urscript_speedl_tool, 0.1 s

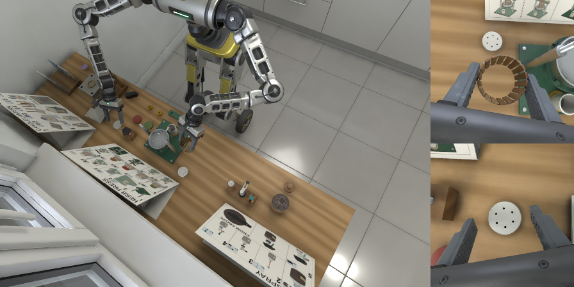R -677 1086 568, -13 82 -56, -97 0 24, 70. L -257 977 376, -39 82 -42, -73 1 69, 58. Base. Camera 1128, -12 93 35, 99 13 0

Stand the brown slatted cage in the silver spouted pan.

speedl(in_tool([0.000, 0.000, 0.000, 0.00, 0.00, 0.00]), a=5) # right
rq_move(93) # right
speedl(in_tool([0.050, 0.223, -0.068, 0.00, 0.00, 0.00]), a=5) # left
rq_move(133) # left
set_base([0.000, 0.000, 0.00])
